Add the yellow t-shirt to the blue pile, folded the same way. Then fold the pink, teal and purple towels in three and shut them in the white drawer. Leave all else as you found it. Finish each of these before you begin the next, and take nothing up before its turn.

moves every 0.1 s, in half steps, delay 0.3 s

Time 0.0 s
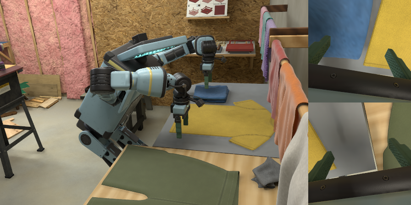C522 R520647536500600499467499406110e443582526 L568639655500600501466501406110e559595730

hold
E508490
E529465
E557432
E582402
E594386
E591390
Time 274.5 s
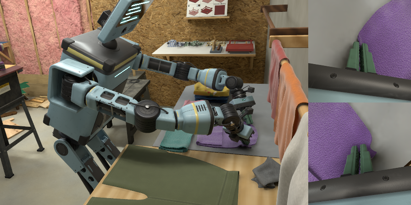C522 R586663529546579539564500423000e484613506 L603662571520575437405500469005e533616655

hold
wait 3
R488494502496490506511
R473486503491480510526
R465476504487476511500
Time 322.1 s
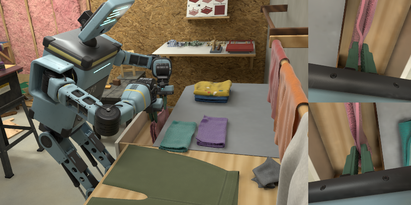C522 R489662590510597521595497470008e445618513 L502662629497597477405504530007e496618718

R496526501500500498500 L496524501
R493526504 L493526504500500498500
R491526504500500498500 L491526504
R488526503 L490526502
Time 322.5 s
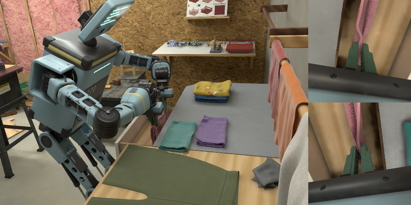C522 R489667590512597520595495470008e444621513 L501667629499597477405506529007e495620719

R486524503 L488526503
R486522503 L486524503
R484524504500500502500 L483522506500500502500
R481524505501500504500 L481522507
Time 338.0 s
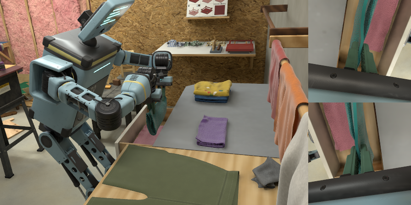C522 R488650590506597521595500470007e447613514 L500649628493598480404499530008e499617714

R500500500
hold
hold
hold
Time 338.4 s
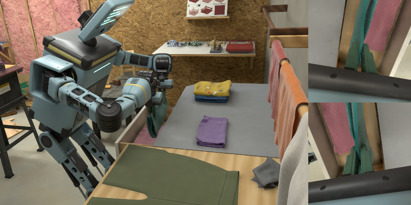C522 R488652591506597521595500470007e447614514 L500652629493598480404499530008e498618715

hold
hold
hold
hold
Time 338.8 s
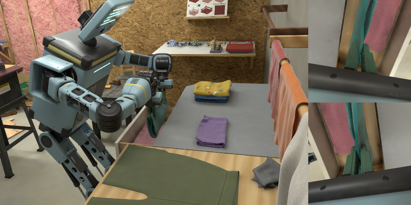C522 R488652591506597521595500470007e447614514 L500652629493598480404499530008e498618715

R500504500 L500506502
R500510500 L500512502500500498500
R500514502500500498500 L499516502
R499516502 L499516502498500499500
R498516500500500498500 L500518502
R498518500 L499520502499502496500
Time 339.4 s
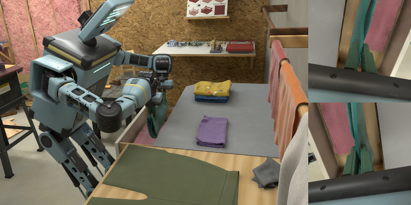C522 R488654591507597521595500470007e447615514 L500654629494598480404500529008e497619715

R498520500500500498500 L499522502499502496500
R499522502e498504499 L497522503497500497500
R497522503500500498500 L497522503
R496522501 L495524503
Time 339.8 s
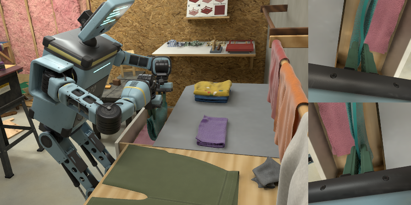C522 R488658592508597521595498470007e446617514 L500657630496598478405503530008e495620717

R494524501500500498500 L494526501500500498500
R492526500 L492526502
R490526502498502499500 L490524502
R488526503 L489524505
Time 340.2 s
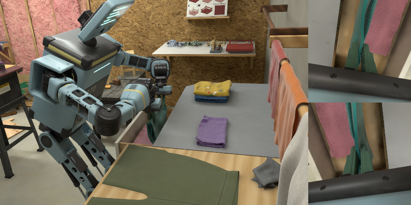C522 R487663592510597521595496470007e445619514 L499663630497597477405504530008e494623719

R487524505500500500500 L487526505
R486526503500500502500 L486526503
R484526504501500504500 L485526506502500501500
R484524504 L485524506
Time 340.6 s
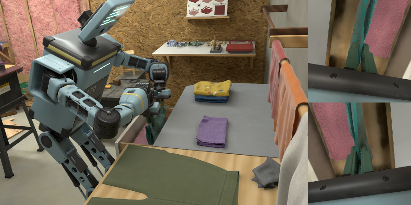C522 R485668593511597520595495470007e444622514 L497668631497597477405505530008e492625720

R483522504500500502500 L483524506500500502500e496502507
R481522505501500504500 L483524506501500504500
R481522507501500506500 L483522506501500504500
R481522507501500506500 L481522507501502506500
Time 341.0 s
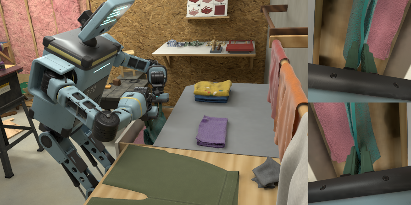C522 R482674594509597520595497470007e442626514 L494674632497597477405504530008e490627721

R481522507502500508500 L481520507502502508500
R481520505502500508500 L481520507504500507500
R481518505502500508500 L481520507504500507500
R479518505504502507500 L481518505501500506500
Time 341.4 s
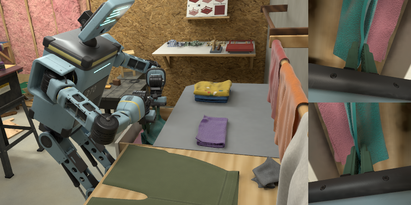C522 R477679595505598521595502470007e441629515 L489679633492597478405499530008e489628722

R481516505504502507500 L481516507502500508500
R481514505502500508500 L479514507504500509500
R481514505502500510500 L481514507504500509500
R481512507503500512500 L483512504502500510500
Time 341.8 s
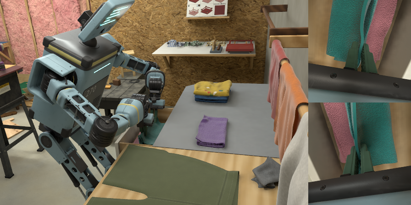C522 R473683596500597524595507470007e439631515 L485683635487597480405494530008e487630723

R483510504503500512500 L483510504502500510500
R484508504502500510500 L483510506502500510500
R484508504502500508500 L485508506502500508500
R487508505502500508500 L489506505504500507500
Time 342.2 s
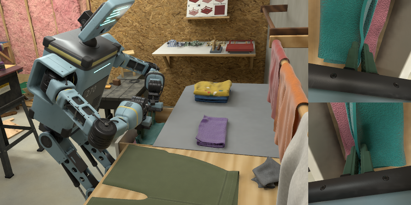C522 R469685598493596526594514470007e438633515 L481686636481596482405486529008e487631722

R492504502 L493504504
hold
R500500500
L500500500
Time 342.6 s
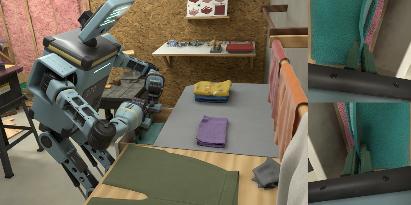C522 R467687598489596527594519470007e437635516 L478687637476596484406481529008e486632722

hold
R498500500
R496500501500498500505 L498500500498500500504
L496500501
R498500500500498502504 L496498501500500500508
R498500500 L498498500
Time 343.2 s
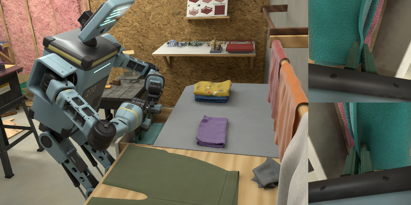C522 R466687599489596527594519470009e437635516 L478687637476596484406481529008e486632723

R498500500500500500503 L500500500500500500503
L498500500
L498498500
R498498500 L498498500
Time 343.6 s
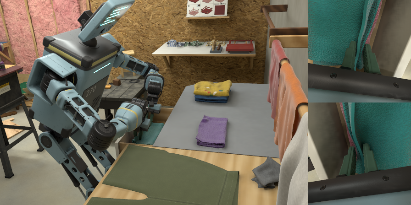C522 R466687599488596527594519472019e437635516 L478687637476596484406481529019e486632723

R496498501 L498498500
R494496501 L494496501
R490496502 L489496505
R488494503e501494496 L489494505
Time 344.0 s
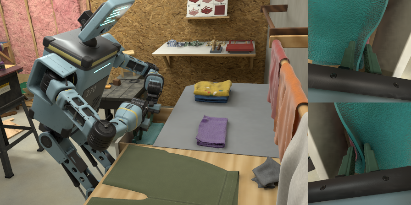C522 R465687599489596527594519471019e437635516 L477687637476596484406481529019e486632723

R488494503 L488494503
R492488502 L490490502
R494486501 L494486501
R496480501 L498478500
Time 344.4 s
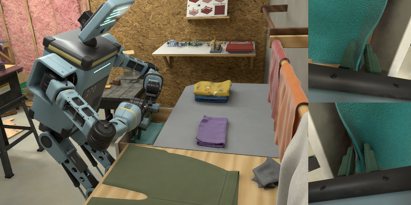C522 R463686599489596527594519471019e437634515 L475685638476596483406482529019e485632724

R496474501500500500504 L498474500500500500504
R502468500499500496500 L502468500499500496500
R506464499498500492504 L506462499499500494503
R512456497498500490500 L509456496498500492500
